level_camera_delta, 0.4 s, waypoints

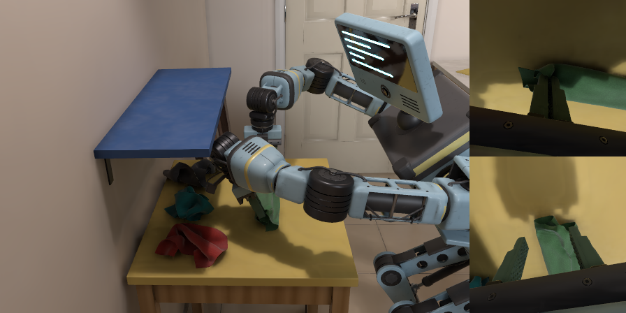R 58 644 1264, 0 100 -1, 100 0 -4, 57. L 39 682 1053, 42 91 -3, 6 1 100, 3. Base. Camera 715, -2 44 90, 100 5 0

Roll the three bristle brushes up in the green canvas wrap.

R500500501500502500500 L499500499500500500510
